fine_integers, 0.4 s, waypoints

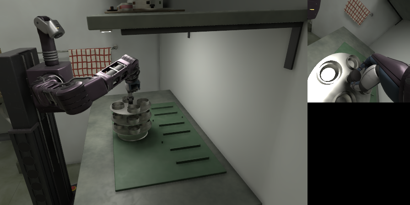R 418 -93 1060, 0 0 -100, 2 100 0, 20, tips 11 15 105, 12 58 106, 6 37 59, -8 34 53, -18 34 47. Base. Camera 499 -1017 1424, 3 92 -39, 100 -4 -3
41763,-9341,105996,-248,-31370,-33,1960,1105,1539,10482,1247,5769,10566,573,3748,5858,-844,3399,5312,-1819,3416,4713,0,0,0

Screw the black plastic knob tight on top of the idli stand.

41727,-9338,106049,-263,-31376,-21,2291,168,1457,10483,2264,5938,10559,571,3749,5818,-847,3403,5330,-1752,3416,4628,-8,-8,-2
